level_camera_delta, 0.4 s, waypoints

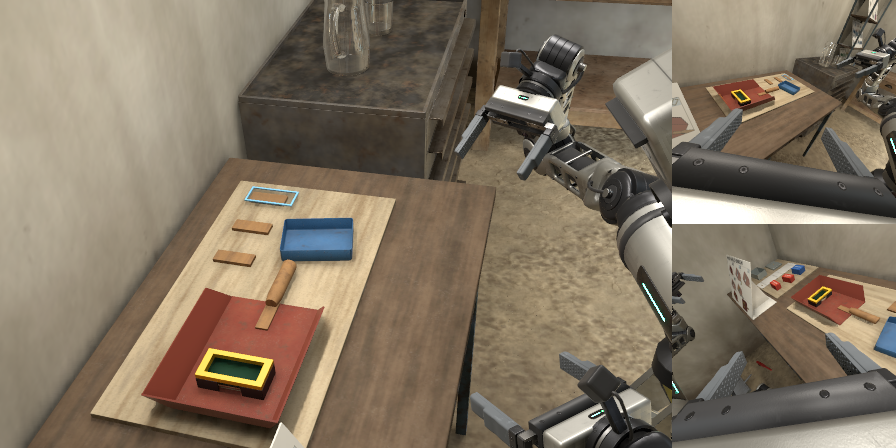R 207 655 970, -59 49 -64, -68 11 72, 110. L 168 645 518, -44 31 84, 89 3 46, 110. Base. Camera 960, -4 62 78, 100 6 0

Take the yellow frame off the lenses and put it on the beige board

R499500500 L499500500 B510500495
